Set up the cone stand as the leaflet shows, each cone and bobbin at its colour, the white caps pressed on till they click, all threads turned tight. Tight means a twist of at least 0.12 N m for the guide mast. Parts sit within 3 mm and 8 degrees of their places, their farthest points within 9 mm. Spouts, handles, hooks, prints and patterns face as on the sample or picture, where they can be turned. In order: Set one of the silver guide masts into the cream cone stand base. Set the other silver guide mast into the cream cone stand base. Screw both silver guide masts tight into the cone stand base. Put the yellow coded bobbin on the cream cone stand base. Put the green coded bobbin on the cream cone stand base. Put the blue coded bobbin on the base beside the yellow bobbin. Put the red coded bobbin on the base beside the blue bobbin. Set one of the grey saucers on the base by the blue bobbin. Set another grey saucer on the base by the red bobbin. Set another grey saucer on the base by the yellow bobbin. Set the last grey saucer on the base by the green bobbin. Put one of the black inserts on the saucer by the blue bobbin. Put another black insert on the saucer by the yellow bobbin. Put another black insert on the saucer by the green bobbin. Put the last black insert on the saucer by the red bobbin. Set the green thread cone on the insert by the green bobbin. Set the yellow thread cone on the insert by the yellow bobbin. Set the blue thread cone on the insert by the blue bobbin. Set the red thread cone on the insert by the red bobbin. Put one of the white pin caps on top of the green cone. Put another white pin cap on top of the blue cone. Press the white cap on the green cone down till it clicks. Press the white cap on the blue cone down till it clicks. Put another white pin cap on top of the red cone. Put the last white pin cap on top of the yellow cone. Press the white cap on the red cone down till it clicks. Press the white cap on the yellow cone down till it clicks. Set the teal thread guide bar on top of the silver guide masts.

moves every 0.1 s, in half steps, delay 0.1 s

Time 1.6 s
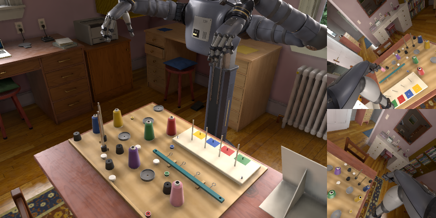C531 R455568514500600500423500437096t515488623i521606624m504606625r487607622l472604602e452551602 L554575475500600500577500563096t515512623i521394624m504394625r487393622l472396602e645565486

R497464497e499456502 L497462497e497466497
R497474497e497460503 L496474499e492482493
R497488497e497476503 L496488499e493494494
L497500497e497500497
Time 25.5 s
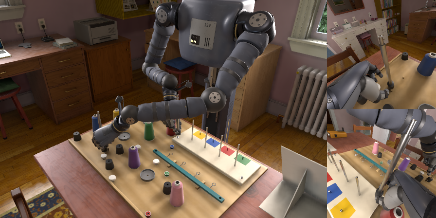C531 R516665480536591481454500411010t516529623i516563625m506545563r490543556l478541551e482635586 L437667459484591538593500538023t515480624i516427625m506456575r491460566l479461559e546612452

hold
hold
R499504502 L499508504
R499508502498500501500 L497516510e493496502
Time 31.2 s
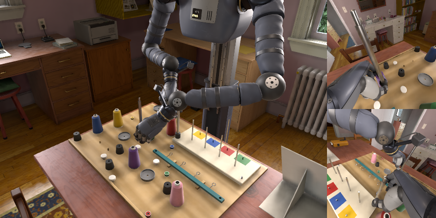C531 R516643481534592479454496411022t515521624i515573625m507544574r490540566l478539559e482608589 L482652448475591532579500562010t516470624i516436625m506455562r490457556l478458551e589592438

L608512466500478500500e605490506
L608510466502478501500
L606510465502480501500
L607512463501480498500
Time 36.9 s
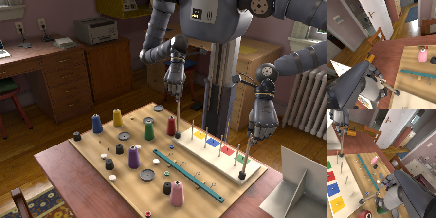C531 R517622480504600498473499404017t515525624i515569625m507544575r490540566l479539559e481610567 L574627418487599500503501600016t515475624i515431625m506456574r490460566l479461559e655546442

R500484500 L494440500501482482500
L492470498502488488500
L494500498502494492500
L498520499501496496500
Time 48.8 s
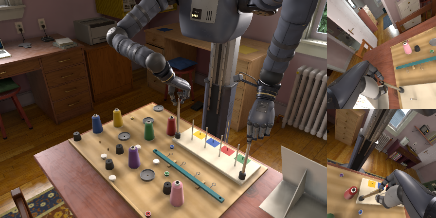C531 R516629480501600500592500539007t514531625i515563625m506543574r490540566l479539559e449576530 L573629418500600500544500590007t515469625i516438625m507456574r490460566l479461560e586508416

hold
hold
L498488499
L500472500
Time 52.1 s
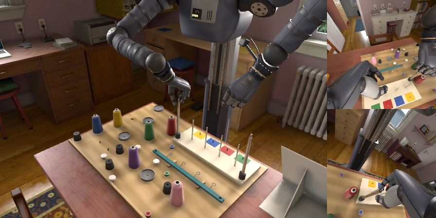C531 R516629480500600500592500539007t514531625i515563625m506543574r490540566l479539559e449576530 L556608447477584548571480568007t515469625i516438625m507456574r490460566l479461560e622496426

L491486558516536509500
L498492548509536505500e579574524
L502502534501534502500e574580524
L502510521492530500500e565596528
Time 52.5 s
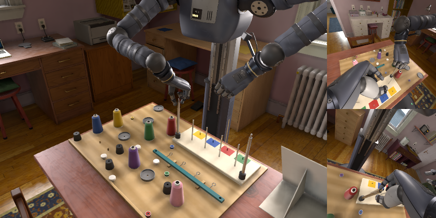C531 R516629480500600500592500539007t514531625i515563625m506543574r490540566l479539559e449576530 L554604461485576563587479545007t515469625i516438625m507456574r490460566l479461560e639509430

L500514508484526499500e560598530
L494518492477518499500
L490520476471512498500e533604535
L489522461468502497500e524606538
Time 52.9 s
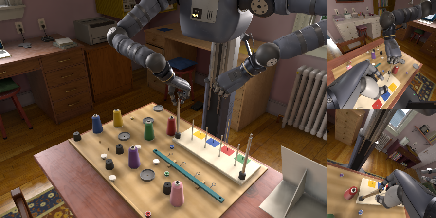C531 R516629480500600500592500539007t514531625i515563625m506543574r490540566l479539559e449576530 L554607462497582557594483530007t515469625i516438625m507456574r490460566l479461560e651531436

L484518447464494495500e513606539
L488516434464484494500e506604543
L489510424463474491500e496604543
L497506420465466492500e487598544
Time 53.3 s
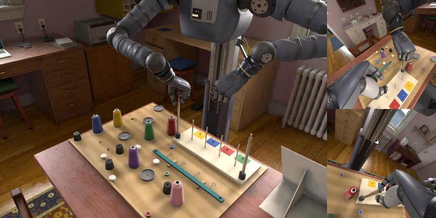C531 R516629480500600500592500539007t514531625i515563625m506543574r490540566l479539559e449576530 L552611450498594534592488537007t515469625i516438625m507456574r490460566l479461560e655555445

L502500417469458493500e480596546
L512496418471452491500e471592548
L519492424475450493500e463586545
L526490433481448494500e460578542
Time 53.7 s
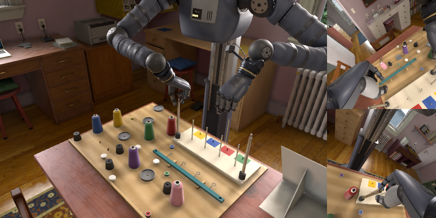C531 R516629480500600500592500539007t514531625i515563625m506543574r490540566l479539559e449576530 L552611432498599512576494565007t515469625i516438625m507456574r490460566l479461560e651576455

L534490443485446495500e456572541
L539492453489446497500e455562539
L540494464493446496500e454554534
L539498474497450497500e453546530
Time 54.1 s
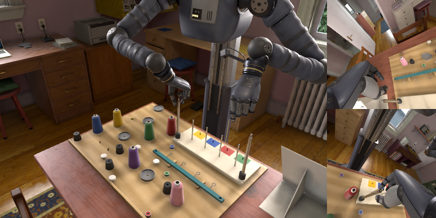C531 R516629480500600500592500539007t514531625i515563625m506543574r490540566l479539559e449576530 L559608418498600500544501590007t515469625i516438625m507456574r490460566l479461560e642591465

L538500484499454498500e458540527
L534502489499460498500e462534524
L531502495501464498500e465526519
L525502499502470501500e470520516
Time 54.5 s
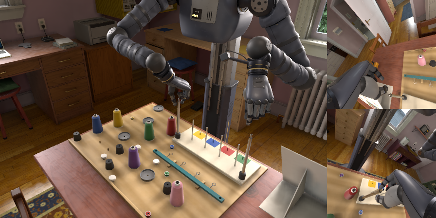C531 R516629480500600500592500539007t514531625i515563625m506543574r490540566l479539559e449576530 L568608414500600498511502599007t515469625i516438625m507456574r490460566l479461560e633600472

L520502502502476501500e476516512
L514504502501484498500e482510505
L508504500501490498500e489506501
hold
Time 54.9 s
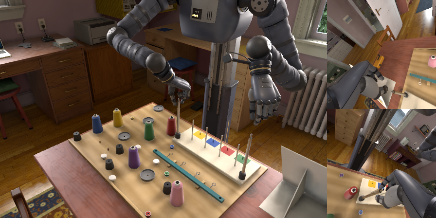C531 R516629480500600500592500539007t514531625i515563625m506543574r490540566l479539559e449576530 L572608414500600500492500600007t515469625i516438625m507456574r490460566l479461560e628604476

hold
hold
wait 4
R500502500502486501500 L500520506500494500500t500506500i499494501
R500502500502470501500 L503542511500486500500
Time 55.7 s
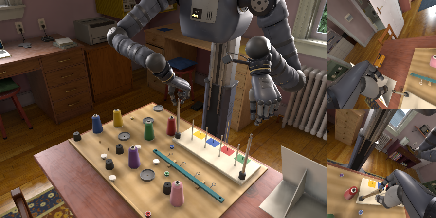C531 R516629480500600500592500539007t514531625i515563625m506543574r490540566l479539559e449576530 L573608414500600500491500600007t515469625i516438625m507456574r490460566l479461560e627604476

R500502500500454500500 L506562514500480500500
R500502500499442502500 L506572516500476500500i500498500
R500502500499436502500 L503570511499476502500
R500502500500438500500 L501560504499480502500t500494500i500505500
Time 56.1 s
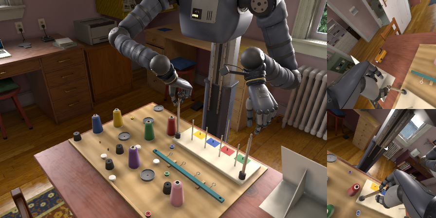C531 R516629480500600500576500565007t514531625i515563625m506543574r490540566l479539559e453574523 L573619417500600500477500597016t515475625i515432626m507456574r490460566l479461560e627606485

R500502500500450500500 L500544500500486500500t500494499i500507499m500500499l500500499
R500502500500464500500 L500530500500490500500t500496500i500505500m499500500l501500500
R500502500502480501500 L500516500t500497499i501505499l501500500
Lt500493498i501507498m500500498r500500498l500500498
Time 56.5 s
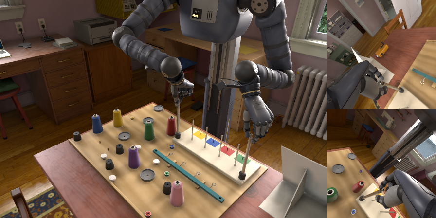C531 R516629480500600500546500589007t514531625i515563625m506543574r490540566l479539559e459572515 L574629418499600500466500594008t515470624i515437625m506457574r490460566l479461559e624608491

Lt499500500i500499500m500500501r501500500l499500500
Lt500502501m500500501r500500501l500500501
Lt500503501r500500501
hold
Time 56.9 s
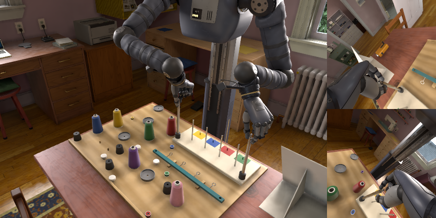C531 R516629480500600501543499590007t514531625i515563625m506543574r490540566l479539559e460572514 L573630418499600500466500594006t515468624i516439625m506457574r490460566l478461559e624608491

hold
R502502499
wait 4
Rt500506500i500496500 Lt500496500i500504500
Ri500495500 Lt500495500i500505500
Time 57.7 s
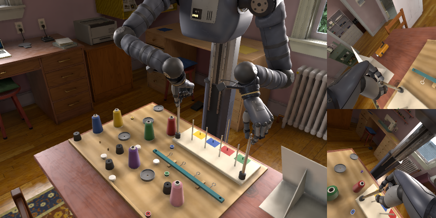C531 R517629480500600501544499590007t514531625i515563625m506543574r490540566l479539559e460572514 L573629418499600500466500594007t515469624i516438626m506456575r490460566l479461560e624608491

Rt500507500i500495500 Lt500495500i500506500
Rt500506500i500499500 Lt500498500i501506500
Rt501502499i501497499 Lt500499500i501503500
Rt501506498i501493498r500500499 Lt500495498i501505498m500500499r500500499l500500499
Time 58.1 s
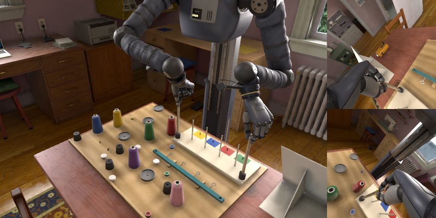C531 R517629480500600501544499590000t514537625i515560626m506543574r490540566l479539559e460572514 L573629418499600500466500594002t515466625i516443626m506456574r490460566l479461560e624608491

Rt501509496i502488496m500500497r500500497l500500498 Lt501490497i501508496m500500497r500500497l500500497
Rt501512496i502487496 Lt501487496i501511496l501500497
Rm500500497r500500497l501500497 Lm500500497r500500497
R500502500498498499500m500500497r500500497 L500500500500498500500m500500497r500500497l501499497
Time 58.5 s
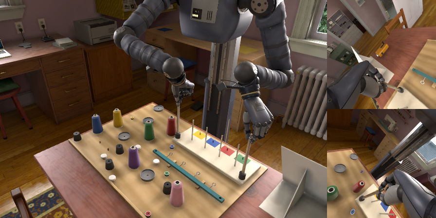C531 R517629480500600501544499590000t515538624i516559626m506544572r490540564l479539558e460572514 L574630418499600500466500594000t515465624i516444625m506456572r490460564l479461557e624608491

R500502500498496499500m500500497r500500497l501501497 L500502500500496500500i502511496m500500497
Rm500500497r500500497 Lm500500497r500500497l500500498
Lm500500497r500500497l500500498
Rm500500497r500501497l500500498
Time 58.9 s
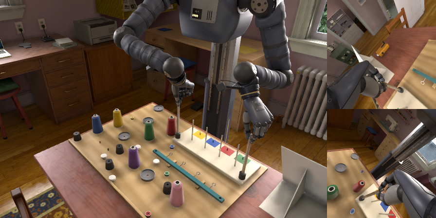C531 R517629480500600500542500591000t515538624i516558626m507544568r491540560l479540555e460572514 L573630418499600500464500593000t515465624i516444626m506456569r490460561l479460555e623608491

R498502499500504500500 L500502500500504500500m500500497r500499497l500499498e509496490
R498502499500524500500 L500502500500524500500
R500502500500550500500m500500497r499501499l500501499 L500502500500552500500m500500497l500499499
R500502500500580500500e459512554 L500502500500580500500
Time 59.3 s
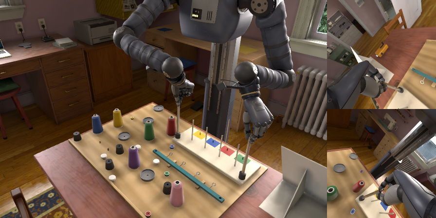C531 R517629480500600500548500588000t514538624i516559626m507544566r491541558l479540553e459573515 L573630418499600500471500596000t515465624i516444625m506456565r490459557l478459552e627607490

R500502500500602500500 L500502500500602500500m500499498r500499499l500499499
R500502500500612500500t503511496m500501499r500501499l500501499 L502502501500612500500
R500502500500612500500 L502502501499612502500
R500502500500606500500 L500502500499606502500r499498499
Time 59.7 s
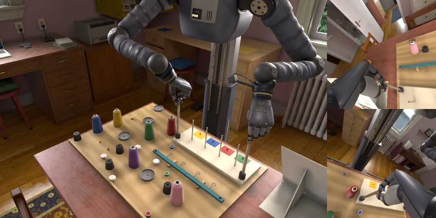C531 R516629480499600500593500536000t514537624i516558626m507544563r490542557l479541552e450577530 L573630418501600501538499592000t516465624i516444625m506455563r490458556l478458551e650590484

R500502500500600500500 L502502499501602502500
R502502501499590498500 L502502499502592501500
R502502501499578498500 L501502498500578500500
R502502501500572500500 L499502496499572502500e481412417
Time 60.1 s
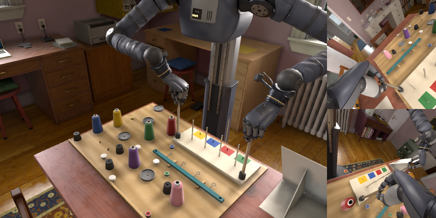C531 R516629480500600500593500464000t515537624i516557625m507545563r490542556l478542551e444581548 L574630418501600501591499542000t516464624i516443626m506455563r490457556l478458551e663559461

R502502501500568500500 L501502496499568502500e476464447
R502502499500566500500 L501502496499564502500e477494464
R502502499500562500500 L499502496499562502500
R502502499500562500500 L499500496502562501500
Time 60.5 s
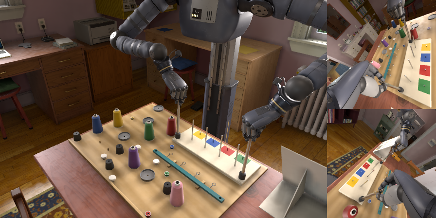C531 R516629480501600500564500423000t514536624i516557625m507545563r490542556l478542551e448588558 L574630418501600500600499493000t516464624i516444626m506455563r490457556l478458551e659548449

R502502499502564501500 L501500496500564500500
R504502499502568501500 L499502496500568500500
R504502499499570502500 L499502496500572500500
R504502499501580502500 L499500496500584500500
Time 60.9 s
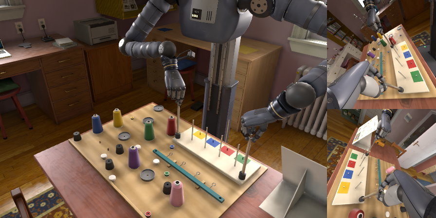C531 R516629480501600500522500402000t514536625i516557625m507545563r490542556l478542551e458598563 L574630418501600500586499449000t516464624i516443626m506455563r490457556l478458551e654555443

R503502497502598501500e607556484 L499502496500598500500
R503502497502596501500 L499502496500596500500
R503502497501576502500t505513496i501492497r500501499 L499500496500578500500t499490497
R503502497501548502500t503506499i501496499r500501500 L497500495500550500500t500495498i501505498
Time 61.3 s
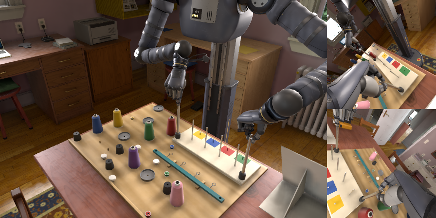C531 R516629480501600499458500409000t513536624i516556625m507545563r490542556l478542551e478608563 L574630418500600500537500407000t517464624i516443626m506455563r490457556l478458551e641568438

R503502497500524500500t501500500i500501500r500499500 L497500497501522498500t500501500i500501500
Rt501499500i500502500r500499500 L499502498501508498500t500502500i500499500
Rt501498500i500503500 Lt500503500i500498500
Rt501497500i499504500 Lt500504500i500497499
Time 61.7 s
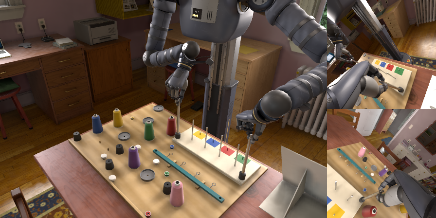C531 R516629480501600498439499421003t512533625i516558625m507545563r490542556l478542551e486611561 L574629418500600500514500401002t517465624i516441626m506455563r490457556l478458551e636570436

L498502499
R502504501502500501500t501498499 Li499498499
Ri500501500m500500502r500500503l500499501 Li499499500
R499502502502496501500t501500500i500501500m500499507r500499503l500498505 L500502500500494500500t499500500i499499500m500501504r500502504l500501503
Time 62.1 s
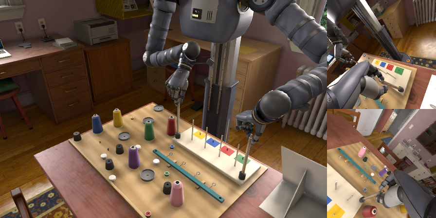C531 R517629480501600499439500421007t513531625i516561625m507545563r490542556l478542551e486611560 L573629418500600500514500401007t517469624i516438625m506455563r490457556l478458551e636571436

R499502502500478500500t501500500m500499505r500499507l500499504 L500502500500476500500
R500502500500454500500m500498505e443482510 L500502500500454500500m500501508r500502507l501502506
R500502500500428500500m500498504r500499503l500500502 L499502502500430500500t499500500m500500505r500500504l501501503
R499502502500410500500t501500500r500500502 L500502500500410500500m500499504r500500504l500500503
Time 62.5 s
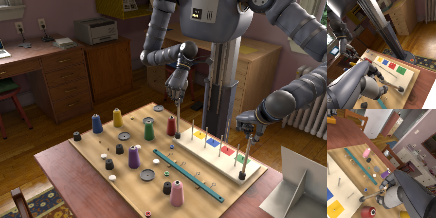C531 R517630480500600500453500412007t514531624i516563625m507543568r490540562l478540555e480609561 L573630418501600500531500405008t516469624i515437625m506456567r490459560l478460555e639569437

R499502502500404500500r500500502e391442507 L500500500500406500500m500500502l500500502
R499500502501408498500m499501502l501500502 L500500500498410501500m500500502r500500502
R498500499501426498500r500500502 L500502500498426501500m500500502r500500502e542410506
R498502499499446498500 L500502500499446502500m500500502l501500501e523410492
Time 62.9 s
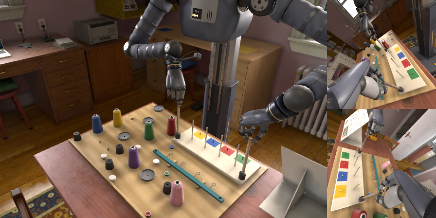C531 R517629480499600500518500402007t515530624i516563625m507542572r490540565l478540557e459598562 L574629418501600500583499444008t515469624i515437625m506456572r490459564l478460558e652557443

R500502500499456498500m500501501l500499501 L500502500500458500500m500500502r500501501
R500502500501460498500m500501501 L498504499500460500500e512456502
R500502500500458500500 L496504501500458500500l500501501e520496523
R500502500500446500500l500500501 L499504502500446500500
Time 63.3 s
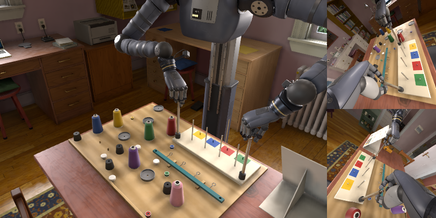C531 R516629480500600500551500414007t515530624i516563625m506543574r490540566l479539559e450591560 L574629418501600500597499477008t515469624i515437625m506456574r490460566l479460559e656542442

R500502500500436500500 L502502501500436500500e537546565
R500502500501430498500 L502504501500430500500e537588592
R502502501501424498500 L500504500500424500500e523620611
R500502500500420500500 L499502498498420499500
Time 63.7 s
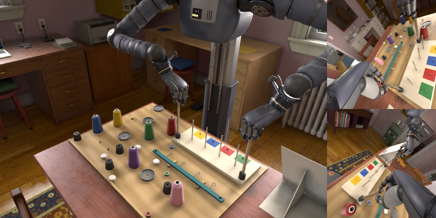C531 R516630480500600500583500445007t515530624i516563625m506543574r490540566l478539560e444582552 L574629418500600501598499521008t515469624i515437625m506456574r490460566l478461560e662552455

R500502500500414500500e508480431 L499502498498412499500e479626606
R500502500502406501500 L499504498498404499500
R500500500502400501500 L501504498500400500500
R500500500501398498500 L500502500501400498500
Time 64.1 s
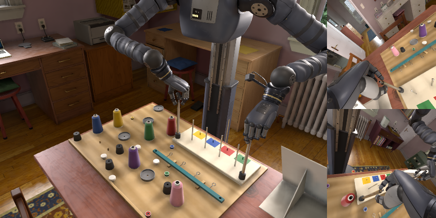C531 R516630480499600500600501505007t515530624i516563625m506543574r490540566l478539560e445577537 L574630418500600500565500576008t515469624i515437625m506456574r490460566l478461560e658580478

R502502501501398498500 L500502500501400498500
R500502500500400500500t500501500i500499500 L498502499501400498500t500499500i500501500
R500502500499414502500t500505500i500495500 L498504501501414498500t500495500i501504500
R500502500500436500500 L497504503501436498500
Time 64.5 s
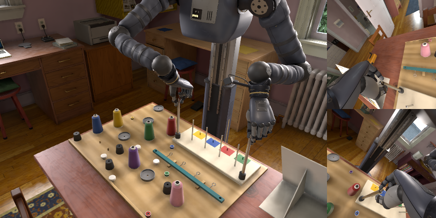C531 R517629480500600500570500572007t515531624i516562625m506543574r490540566l478539560e454573520 L574629417499600500497500600007t515469624i515437625m506456574r490460566l478461560e635603491

R500502500500460500500t500505500i500495500 L499504502501462498500t500495500i500505500
R500504500t500504500i500499500 L500504500501484498500t500501500i500504500
R500504500499512502500t500504500e493494504 L500504500501512498500i500504500
R501504498500542500500t500503499i501494498 L500504500501540498500t500496499i500502499
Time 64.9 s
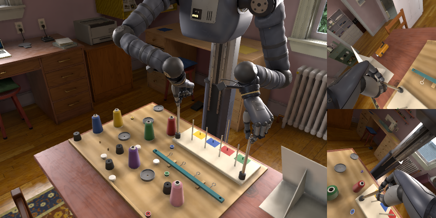C531 R517629480500600500543500590001t515536625i516559626m506544574r490540566l478539560e459571514 L573629418499600500465500594002t515466625i516442626m506456574r490460566l478461560e622609492

R500504500500572500500t501506498i502489497m500500498r500500498l501500498 L502504501501572498500t501491498i501506498m500500498r500500498l501499498
R499504502500596500500t501509496i502485495m500500497r500500497 L500504500500598500500t501488497i501508497m500500497r500500497e628422469
R498502499500608500500t502510496m500500497l501500497 L502502501500610500500i501509497m500500497r500500497l501499497
R499502498500612500500i502489496m500500497r500500497e451516594 L502502501500614500500t500488496i502510496m500500497r500500497
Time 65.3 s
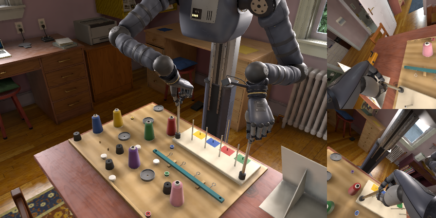C531 R517630480499600500580500560000t514536624i516557626m506544572r490540565l479539558e452574523 L573630418500600500512499599000t516465624i516444625m506456573r490460564l479461558e640599489

R499502498500612500500m500500497r500500497l501500497 L501502498499610502500t499489496m500500497r500500497l501500498
R500502500498608499500m500500497r500500497 L501502498501606502500m500500497r500500497l500500498
R500502500498598499500 L501502498501598502500m500500497r500500497l500500498
R500502500499586498500t503511497m500500497r499500497l500500498e505540575 L501502498499588502500t498490497m500500497l500500498e509370388
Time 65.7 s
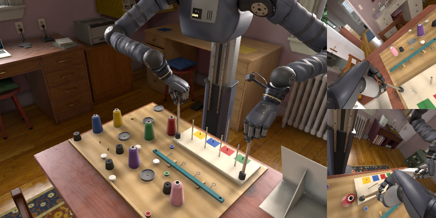C531 R517630480499600501599501484000t514536624i516557625m506544569r491540561l480539555e444577542 L574630418501600500580499560000t517464624i516443625m507456569r490460561l479460555e662570471

R500502500498580499500 L501502496500580500500m500500497r500499497l500499498e485410410
R502502501498580499500e529550557 L501502496500578500500e477462439
R502502501500578500500t503512496m500500497r500501498l500501498 L499502496499578502500m500500497l500499498e473500458
R502502501499578502500 L499500496501578502500
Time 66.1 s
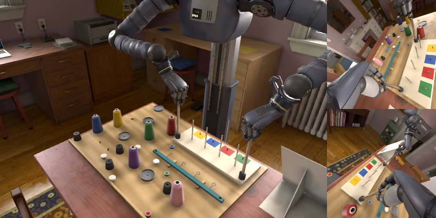C531 R516630480501600500571500430000t514536624i516556625m506544566r490540559l479539553e447586556 L574630418501600500600499503000t516464624i517443625m507456565r490459558l478459553e661551452

R502502499499576502500 L499502496502578501500m500499498r500499499l500499498
R502502499500574500500 L499502496500576500500
R502502499500574500500t504511497m500501499r500502499l500501499 L499500496499574502500
R502502499499584502500 L499502496500584500500r500498499
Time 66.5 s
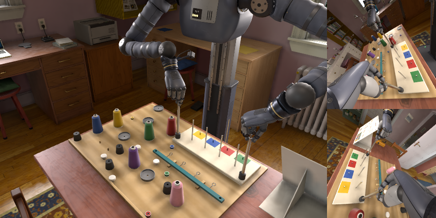C531 R516630480501600500523500403000t514536624i516556625m506544564r490540557l479540552e458597563 L574630418501600500586499449000t517464624i517443625m507455563r490458556l478458551e653557444

R503502497499598502500 L499502496500600500500
R505502497499596502500t505512496i501491497r499501499l500501500 L499500496500596500500
R504502499499576502500t505511496e591534475 L499500496500576500500i501510497
R502500499500548500500t503506499i501496499 L497502495501548498500t499495499i501505499
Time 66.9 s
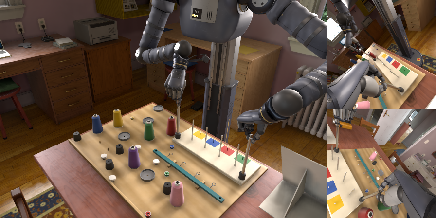C531 R516630480501600500458500409000t513535624i516556625m506545563r490542556l478542551e479609563 L574630418500600500537500407000t516464624i517443625m507455563r490457556l478458550e641569439

R503500497502524501500t500499500i501500500r501499500l500499500 L497502497501524498500t500501500i500501500
R503502497t500498500i500501500 Lt500502500i500499499
Rt501497500i500502500 L499502498500502500500t500504500i500498499
Rt501497500i499503500 Li500498500
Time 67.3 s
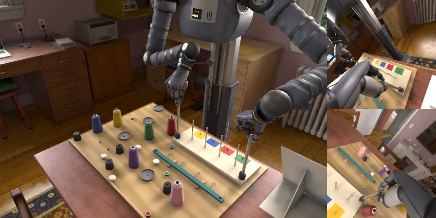C531 R516630480501600500438500421003t513533624i517558626m506545563r490542556l478541551e486611561 L574630418500600500515500401002t517465624i516441626m507455563r490457556l478458550e636571436

Lt500503500i500499500
Ri499503500m500498503r499500503l500500502
R500502500500486500500t501500500m500499504r499499503l501499503 L499502502500488500500
R500502500500466500500m500499507r500499507l501498506 L499502502500468500500
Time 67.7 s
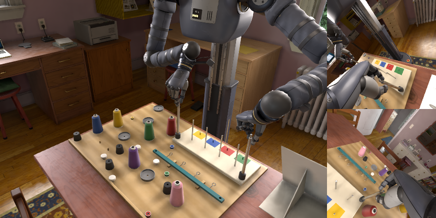C531 R517630480500600500439500421007t514531624i516561626m506545563r490542556l478541551e487611560 L574630418500600500515500401007t517468624i516439625m507455563r490457556l478458550e636571436

R500502500500442500500i500501500r500499505l500500504 L500502500500440500500
R500502500500418500500l500500503e402460514 L500502500500416500500
R499502502498406499500m500500502r500500502l500500502 L500502500500406500500t499500500m500500502r500502502l500501501
R499500502499406498500m500500502r500500502 L500500500500406500500
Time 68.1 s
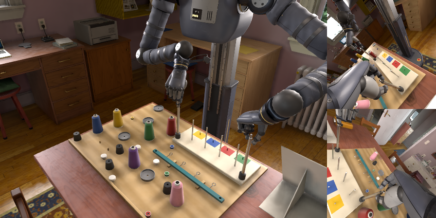C531 R517630480500600500475500403007t514531624i516562626m506543570r490540563l478540557e474607563 L574630418501600500553500415007t517469624i516439625m507455563r490457556l478458550e644567440

R499502502501412498500m500500502r500500502l501500502 L500500500499412502500r500501502e557414519
R498502499501420498500m500500502r500500502 L498502501499422502500i500499500m500500502r500500503l500500503e545426518
R498500499501426498500m500500502 L498504501499430502500i499499500m500503505r500500504l501501503e537480538
R500502500501426498500m500500502l500499501 L498504499500428500500i499499500m500502505r500501503l501503504e539516560
